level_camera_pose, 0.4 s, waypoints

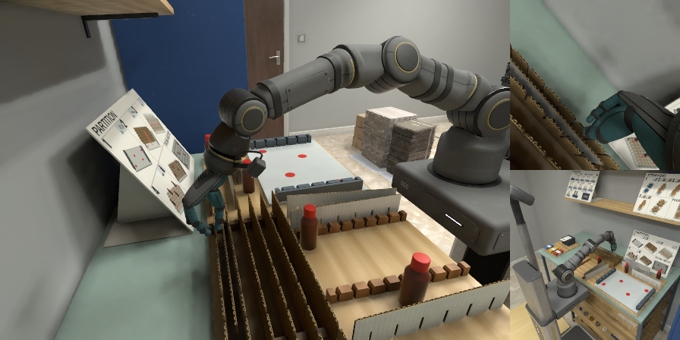R -95 317 417, 15 99 4, -96 16 -24, 7, tips 13 30 105, 18 49 105, 3 49 105. Base. Camera 402, -2 44 90, 100 5 0
R476579354515599504404516476007t500500500i500500500m500500500 B500500500

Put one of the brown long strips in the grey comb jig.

R476581354515599504404516476006
